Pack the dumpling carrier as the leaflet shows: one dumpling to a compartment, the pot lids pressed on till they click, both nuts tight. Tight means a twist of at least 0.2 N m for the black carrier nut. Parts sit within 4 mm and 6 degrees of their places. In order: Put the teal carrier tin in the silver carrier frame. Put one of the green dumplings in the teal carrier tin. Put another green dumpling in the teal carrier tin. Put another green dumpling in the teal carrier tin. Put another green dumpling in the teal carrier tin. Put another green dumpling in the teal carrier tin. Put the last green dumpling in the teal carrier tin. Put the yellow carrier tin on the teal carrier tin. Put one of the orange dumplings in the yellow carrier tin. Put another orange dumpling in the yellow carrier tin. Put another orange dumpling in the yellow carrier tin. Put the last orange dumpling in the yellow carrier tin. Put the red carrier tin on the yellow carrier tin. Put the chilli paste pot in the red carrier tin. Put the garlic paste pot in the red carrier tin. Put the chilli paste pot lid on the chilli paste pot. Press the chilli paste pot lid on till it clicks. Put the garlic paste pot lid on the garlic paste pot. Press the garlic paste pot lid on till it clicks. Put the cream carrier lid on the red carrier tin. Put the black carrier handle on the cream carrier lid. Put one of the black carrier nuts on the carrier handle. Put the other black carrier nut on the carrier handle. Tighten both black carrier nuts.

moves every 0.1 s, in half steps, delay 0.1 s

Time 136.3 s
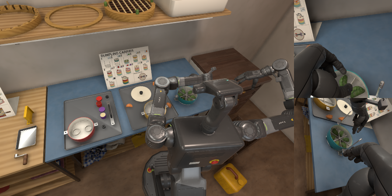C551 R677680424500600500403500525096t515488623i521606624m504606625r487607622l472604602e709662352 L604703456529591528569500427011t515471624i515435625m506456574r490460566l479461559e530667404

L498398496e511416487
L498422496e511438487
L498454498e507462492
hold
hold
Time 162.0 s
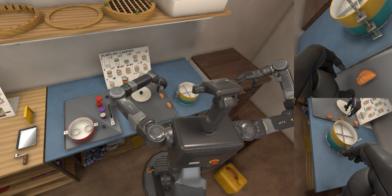C551 R677680424500600500403500525096t515488623i521606624m504606625r487607622l472604602e709662352 L541729454495599509414500449027t515482624i515425625m506457574r490460566l479461559e465672386

L517560483
L509556489
L504544494
L500524498
hold
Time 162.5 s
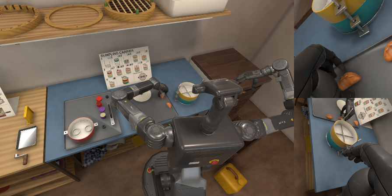C551 R677680424500600500403500525096t515488623i521606624m504606625r487607622l472604602e709662352 L545742451495600509414500449027t515482624i515425625m506457574r490460566l479461559e467679386

hold
hold
Lt500495500i500504500
hold
Lt500495500i500504500
Lt500496500i500504500
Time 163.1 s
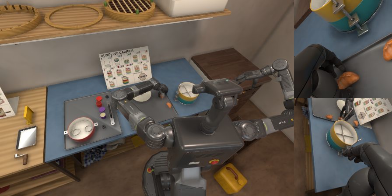C551 R677680424500600500403500525096t515488623i521606624m504606625r487607622l472604602e709662352 L545743451495599509414500449021t515478624i515428625m506457574r490460566l479461559e467680386

Lt500496500i500504500
Lt500496500i500504500
Lt500496500i500504500
Lt500496500i500504500
Lt500499500i500501500
Lt500498499i500502499m500500498r500499499l500499499
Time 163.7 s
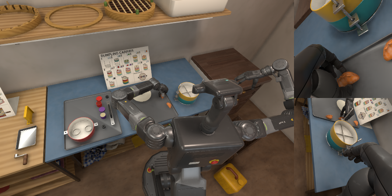C551 R677680424500600500403500525096t515488623i521606624m504606625r487607622l472604602e709662352 L544742451495599509414500449014t515473625i516433626m506457574r490460566l479461559e467680386

Lm500500497r500499498
Lt500496499i500504499r500499498l500499498
Lm500500498r500500498
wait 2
L498480498m500500499r500500499
L498456498e496474502
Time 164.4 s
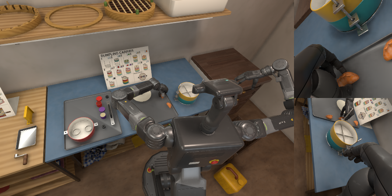C551 R677680424500600500403500525096t515488623i521606624m504606625r487607622l472604602e709662352 L544743451495599509414500449012t515472624i515434625m506456571r490460563l478460557e467680386

L498422500e494458502
L500400498500502500500e496450502
L514378501500512502500e509446511
L534374502500526504500e528448524
L572396505498548506500e565462547
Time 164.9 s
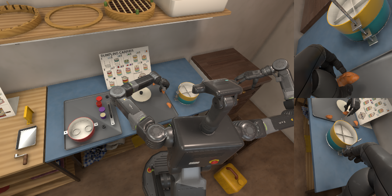C551 R677680424500600500403500525096t515488623i521606624m504606625r487607622l472604602e709662352 L545724451495599509413500451012t515472624i515434625m506456570r490460563l478460557e466670387

L602428509497570508500e603480566
L622464511497582510500e637496572
L623484513499584510500e658502566
L622494511501584510500e671502551
L612500510503578508500e676498533
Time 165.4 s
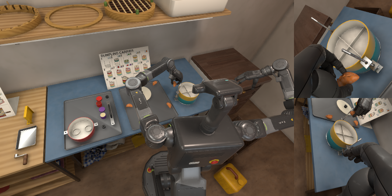C551 R677680424500600500403500525096t515488623i521606624m504606625r487607622l472604602e709662352 L569708454494599510400493505012t515472624i515434625m506456570r490460563l478460557e492665401

L584518506504560506500
L548538502504536502500
L516536499502516502500
L500518500
L498500500
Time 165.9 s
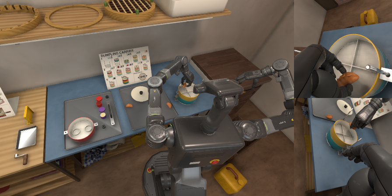C551 R677680424500600500403500525096t515488623i521606624m504606625r487607622l472604602e709662352 L588714456495599514412489547012t515472624i515434625m506456570r490460563l478460557e520668405

hold
hold
hold
L498518498
L496538496
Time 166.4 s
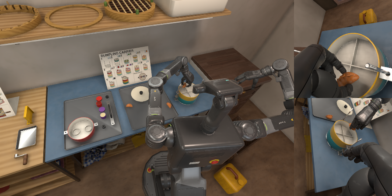C551 R677680424500600500403500525096t515488623i521606624m504606625r487607622l472604602e709662352 L588714456494599514413488547012t515472624i515434625m506456570r490460563l478460557e521668405

L496554496
L498552496
L500544496
L500532496
L498516498
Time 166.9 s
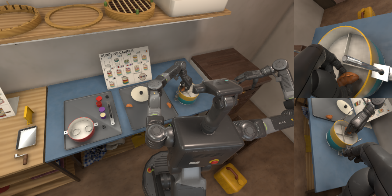C551 R677680424500600500403500525096t515488623i521606624m504606625r487607622l472604602e709662352 L588726456494599514413488547012t515472624i515434625m506456570r490460563l478460557e521674405

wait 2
L498498498
hold
Lt500499500i500501500
Lt500499500i500499500
Lt500501500
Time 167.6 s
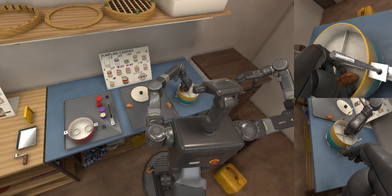C551 R677680424500600500403500525096t515488623i521606624m504606625r487607622l472604602e709662352 L588728456494599515412488547012t515472624i515434625m506456570r490460563l478460557e521676405

Lt500502500i500498500
Li500498500
hold
hold
hold
L498476498e500482500
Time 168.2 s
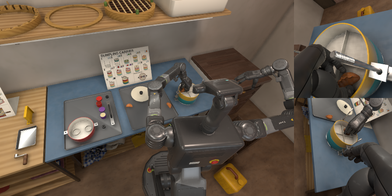C551 R677680424500600500403500525096t515488623i521606624m504606625r487607622l472604602e709662352 L588728456494599514412488547015t515474624i516432625m506456570r490460563l478460557e521676405

L498452498e498470500
L498424498t500501500m500500501r500500501l500500501e500456502
L498410496m500500502r500500502e504454500
L498386498l500500502e510440497
L494366498500498500500i499499500m500500502r500500502e511426493
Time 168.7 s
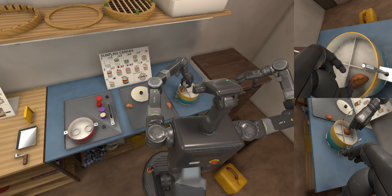C551 R677680424500600500403500525096t515488623i521606624m504606625r487607622l472604602e709663352 L588713456494599515412488547016t515475624i516432625m506456571r490460564l478460558e520669405

L479362490498488500500m500500502l501500501e488422493
L455376485498478498500m500500502e450430492
L421426478498462498500r500500501l501501501
L396476470496450498500
L380522465494440498500
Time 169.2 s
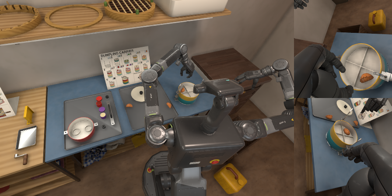C551 R677680424500600500403500525096t515488623i521606624m504606625r487607622l472604602e709662352 L578687453492599513405489530017t515475624i515430625m506457574r490460566l479461560e511653404

L374538463494436496500e337518448
L371548460496434496500e345516432
L369550458496434496500e358514419
L367550458496432494500e372516410
L367552458496432494500e385516401
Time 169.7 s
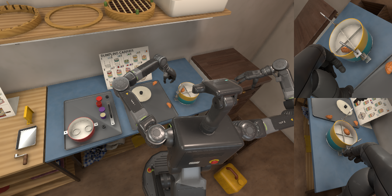C551 R677680424500600500403500525096t515488623i521606624m504606625r487607622l472604602e709662352 L546697444491599505403492476017t515475624i515430625m506457574r490460566l479461560e472656390

L367552458498432494500
L367548460498434496500
L367550460498434496500
L369550460500434496500
L367550460500432494500
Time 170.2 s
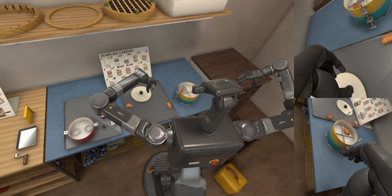C551 R677680424500600500403500525096t515488623i521606624m504606625r487607622l472604602e709662352 L514710434495600500431496427017t515475624i515430625m506457574r490460566l479461560e447662364

L367550460500432494500
L367550460502432496500
L369550460502434498500
L386544466502442498500
L408534473502454498500
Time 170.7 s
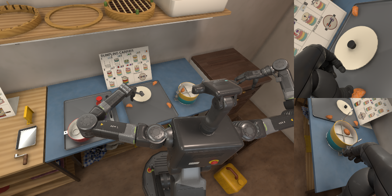C551 R676680424500600500403500525096t515488623i521606624m504606625r487607622l472604602e709662352 L482723424499600500481499402017t515475624i515430625m506457574r490460566l479461560e437668335

L441522484502470498500
L471510492
hold
hold
hold
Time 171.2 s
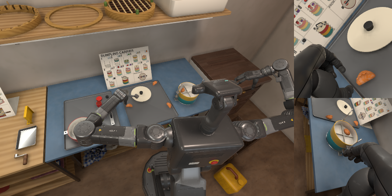C551 R676680424500600500403500525096t515488623i521606624m504606625r487607622l472604602e709662352 L472727421500600501499501400017t515475624i515430625m506457574r490460566l479461560e436669326

hold
L500498502
L502500504
hold
hold
hold
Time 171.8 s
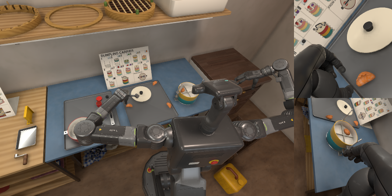C551 R676680424500600500403500525096t515488623i521606624m504606625r487607622l472604602e709662352 L472727421500600501499501400017t515475624i515430625m506457574r490460566l479461560e436669327

L512520505t500504500i500496500
L523542510t500507500i500494500
L527560512
L521562510e504506534
L512554505
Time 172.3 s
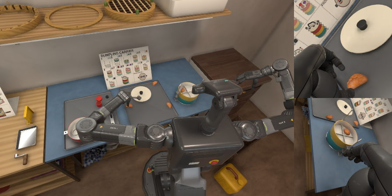C551 R677680424500600500403500525096t515488623i521606624m504606625r487607622l472604602e709662352 L476735423500600500499500400026t515481624i515425625m506457574r490460566l479461560e436670331

L504538502
L500522498
hold
hold
hold
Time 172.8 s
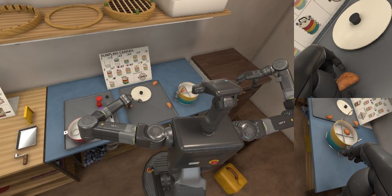C551 R676680424500600500403500525096t515488623i521606624m504606625r487607622l472604602e709662352 L477743423500600501499501400027t515482624i515424625m506457574r490460566l479461560e437671334

Lt500496500i500502500
Lt500494500i500504500
Li500504500
Lt500496500i500504500
Lt500496500i500504500
Lt500496500i500504500
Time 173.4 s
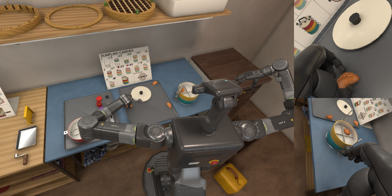C551 R677680424500600500403500525096t515488623i521606624m504606625r487607622l472604602e709662352 L477742423500600501499501400018t515476624i515429625m506457574r490460566l479461560e437671334

Lt500496500i500504500
Lt500496500i500504500
Lt500501500i500502500
Lt500498499m500500499r500500499l500500499
L498500500m500500498r500500498l500500498
Lt500496499i500503499m500500497r500500497
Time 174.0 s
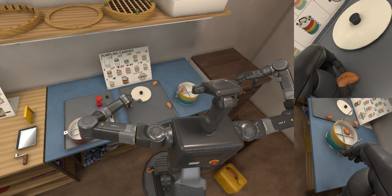C551 R677680424500600500403500525096t515488623i521606624m504606625r487607622l472604602e709662352 L477742423500600501499501400014t515473624i515432625m506457573r490460566l479461559e437671334

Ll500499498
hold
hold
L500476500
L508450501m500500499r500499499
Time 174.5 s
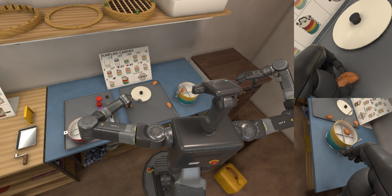C551 R677680424500600500403500525096t515488623i521606624m504606625r487607622l472604602e709662352 L477743423500600501499501400012t515472624i515433625m507457571r490460563l478460557e437671334

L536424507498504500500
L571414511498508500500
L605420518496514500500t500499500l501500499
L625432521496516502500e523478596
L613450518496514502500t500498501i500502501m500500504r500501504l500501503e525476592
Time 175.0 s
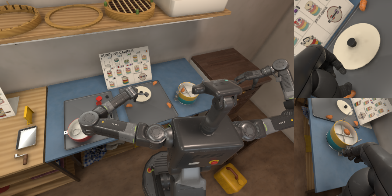C551 R676679424500600500403500525096t515488623i521606624m504606625r487607622l472604602e709662352 L492725425500600499493499400009t515469624i515435625m507457570r490459562l479460557e438668340

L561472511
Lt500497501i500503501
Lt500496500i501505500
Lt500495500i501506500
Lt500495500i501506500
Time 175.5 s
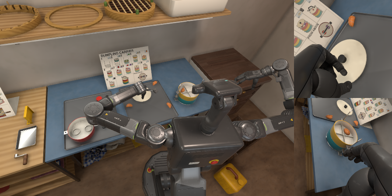C551 R677680424500600500403500525096t515488623i521606624m504606625r487607622l472604602e709663352 L503720427499600498488498401003t515466625i516439626m507457574r490460566l478461560e441665352

Lt499495500i500506500
Lt500495500i501506500
L484502497500498500500t500506500i499495500
L451510490502496500500t500513500i499488499
L411520481502492500500t500518500i499482499
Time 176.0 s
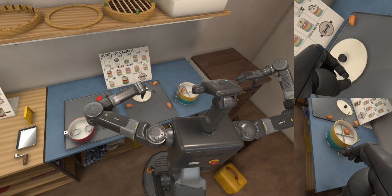C551 R677680424500600500403500525096t515488623i521606624m504606625r487607622l472604602e709663352 L502720427499600498489498401000t515463625i516443626m507457574r490460566l478461560e441665351

L377528475502488498500t500516500i499484500
L372528473502488498500
L385524478502490500500
L421516484502492500500
L460508493
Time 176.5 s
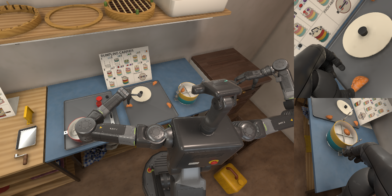C551 R676679423500600500403500525096t515488623i521606624m504606625r487607622l472604602e709663352 L475727422500600500497500400026t515481625i515425626m507457574r490460566l478461560e436669330

hold
hold
hold
L512520507500490500500
L523542512500480500500
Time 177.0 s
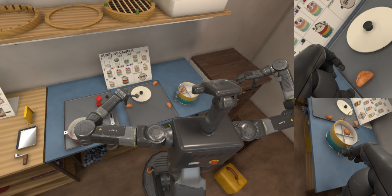C551 R677680424500600500403500525096t515488623i521606624m504606625r487607622l472604602e709663352 L472727421500600500499500400026t515482625i515425626m507457574r490460566l478461560e436669327

L527560512500478500500
L519562509500484500500
L510554507500492500500
L504542502
L500522500e500498506
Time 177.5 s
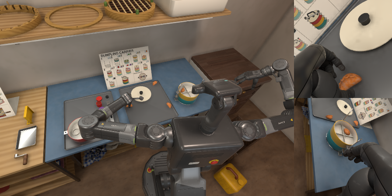C551 R677680424500600500403500525096t515488623i521606624m504606625r487607622l472604602e709663352 L477741424500600500512500401026t515482625i515425626m507457574r490460566l478461560e437671335

hold
hold
hold
Lt500495500i500505500
Lt500492500i500507500
hold
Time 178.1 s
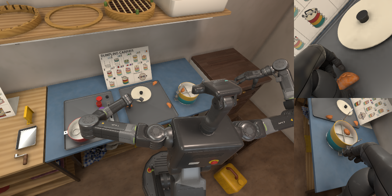C551 R677680424500600500403500525096t515488623i521606624m504606625r487607622l472604602e709663352 L477743424500600500512500401023t515479625i515427626m507457574r490460566l478461560e437671336

Lt500494500i500507500
Lt500495500i500507500
Lt500495499i501508499
Lt500496499i501505499r500500499l501500499
Lt500497499m500500498r500500498l501500498
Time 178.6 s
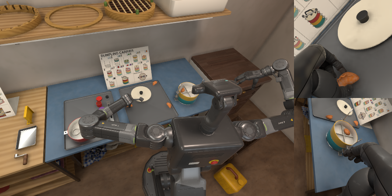C551 R677680424500600500403500525096t515488623i521606624m504606625r487607622l472604602e709663352 L477743424500600500512500401013t515473625i515434626m507457574r490460566l478461560e437671336

Lm500500497r500500497
Ll500499498
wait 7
L498498500
hold
L498496500
L500494500
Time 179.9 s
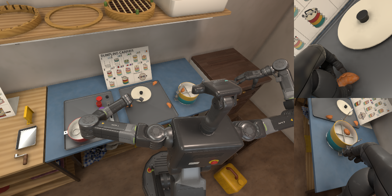C551 R677680424500600500403500525096t515488623i521606624m504606625r487607622l472604602e709663352 L477743423500600500512500401013t515473625i515434626m507457571r490460563l479460557e437671336

L500490500
L500488500
L500488500
Lt501497499m500500499r500499499
hold
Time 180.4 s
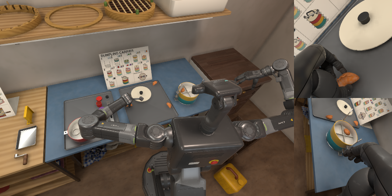C551 R677680424500600500403500525096t515488623i521606624m504606625r487607622l472604602e709663352 L477741423500600500512500401013t515473625i515434626m507457571r490460563l479460557e437671336

hold
hold
L500474500
L506450500
L536424505500504500500
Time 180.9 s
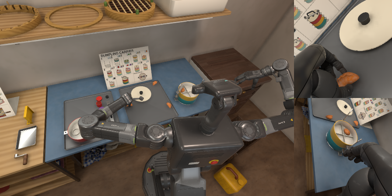C551 R676680424500600500403500525096t515488623i521606624m504606625r487607622l472604602e709663352 L477739423500600500512500401013t516473624i515434626m507456570r490459562l479460557e437670335

L569418511498510500500
L605422518496516500500
L625436519496520500500e527474596
L637442522496522500500e536468609
L637444522496522502500e550464616
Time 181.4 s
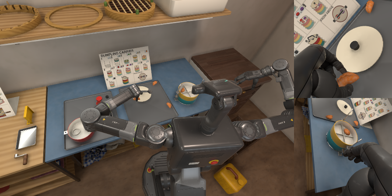C551 R676680424500600500403500525096t515488623i521606624m504606625r487607622l472604602e709663352 L495722426500600498503498400012t516473624i515434626m507456570r490459562l479460557e439667347

L637442522494522500500e560464615
L635442520496520500500e568466609
L635442520496520500500e579460604
L635444518496522500500e587460597
L635442520496522500500e598458589
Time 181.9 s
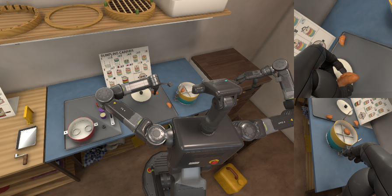C551 R677680424500600500403500525096t515488623i521606624m504606625r487607622l472604602e709663352 L529708432499600494485494401012t516473624i515434626m507456570r490459562l479460557e454658374

L635444520496522500500e600462580
L635442520498520500500
L635444518498520500500
L635442518496520500500
L633450518496522500500e625472543
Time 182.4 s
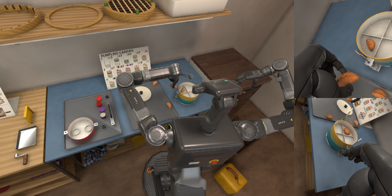C551 R677680424500600500403500525096t515488623i521606624m504606625r487607622l472604602e709663353 L562694437497600492468491406012t516473624i515434626m507456570r490459562l479460557e480648393

L625486517498520500500e618486535
L613530514498518500500
L574584509500512500500
L532618504
L502616500
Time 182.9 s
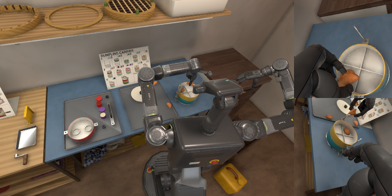C551 R677680424500600500403500525096t515488623i521606624m504606625r487607622l472604602e709662352 L592695441494599489453487412012t516473624i515434626m507456570r490459562l479460557e506648402

L496592498500500498500e501546508
L496550498
L498520498
hold
hold
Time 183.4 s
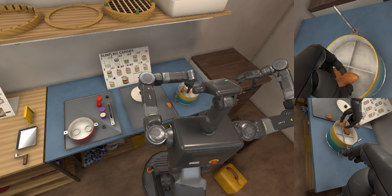C551 R677680424500600500403500525096t515488623i521606624m504606625r487607622l472604602e709663353 L592715441494599489453488413012t516473624i515434626m507456570r490459562l479460557e506658404

hold
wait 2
L498496496
L496494496
hold
hold
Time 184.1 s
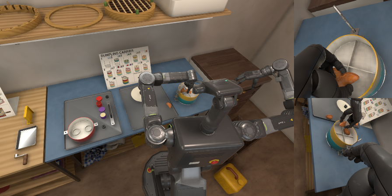C551 R677680424500600500403500525096t515488623i521606624m504606625r487607622l472604602e709663353 L592714441494599489453488413012t516473624i515434626m507456570r490459562l479460557e506658404

hold
L500518498
L500540500
L498554498
L498554500
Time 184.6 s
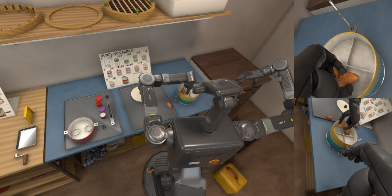C551 R677680424500600500403500525096t515488623i521606624m504606625r487607622l472604602e709663353 L592719441494599489453488413012t516473624i515434626m507456570r490459562l479460557e506660404

L498544498
L498532498
L498516498
hold
hold
